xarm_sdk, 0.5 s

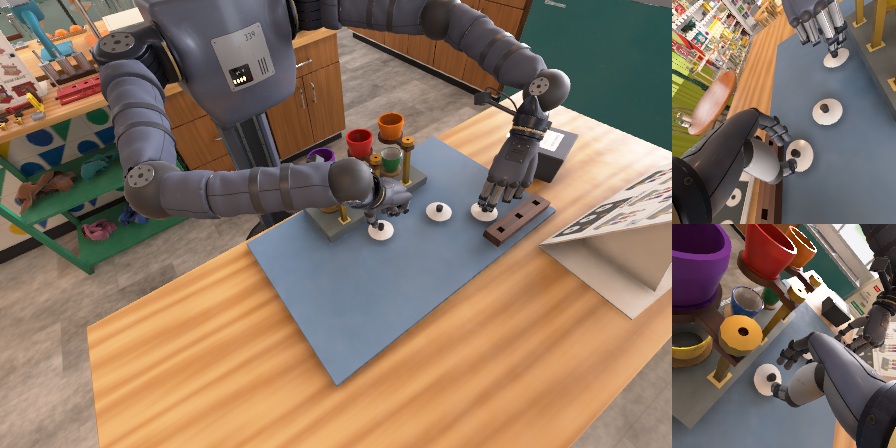R 549 32 67, 0 0 -100, -17 99 0, 28, tips 15 26 124, 24 68 125, 6 68 125, -10 40 66, -22 39 60. L 669 243 66, -1 0 -100, -34 94 0, 28, tips 15 -25 124, 24 -68 125, 6 -68 125, -10 -40 66, -21 -39 59. Base. Camera 860 -269 589, -54 32 -78, 61 78 -10
right.set_servo_cartesian([549.1, 32.2, 67.0, 179.9, -0.1, -170.4])
right.set_gripper_position(247)
right.move_thumb(15.0, 25.5, 124.3)
right.move_index(23.6, 68.4, 125.2)
right.move_middle(6.4, 68.3, 125.1)
right.move_ring(-9.9, 40.2, 66.2)
right.move_little(-21.5, 39.0, 59.6)
left.set_servo_cartesian([669.0, 243.4, 66.3, 179.9, -0.3, -160.1])
left.set_gripper_position(249)
left.move_thumb(15.1, -25.0, 124.1)
left.move_index(23.6, -68.1, 125.2)
left.move_middle(6.5, -68.2, 125.0)
left.move_ring(-9.5, -39.8, 65.5)
left.move_little(-21.4, -39.3, 59.1)
base.move(0.0, 0.0, 0.0)

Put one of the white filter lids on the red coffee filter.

right.set_servo_cartesian([548.7, 32.7, 56.6, 179.9, -0.1, -169.9])
right.set_gripper_position(249)
right.move_thumb(15.0, 25.3, 124.3)
right.move_index(23.7, 68.7, 125.3)
right.move_middle(6.4, 68.5, 125.1)
right.move_ring(-10.0, 40.6, 66.3)
right.move_little(-21.0, 38.3, 59.5)
left.set_servo_cartesian([669.0, 243.2, 66.3, 179.9, -0.3, -160.1])
left.set_gripper_position(248)
left.move_thumb(15.2, -24.7, 124.1)
left.move_index(23.6, -67.6, 125.2)
left.move_middle(6.5, -67.7, 125.1)
left.move_ring(-9.5, -39.8, 65.6)
left.move_little(-21.3, -39.3, 59.1)
base.move(0.2, 0.0, 0.0)
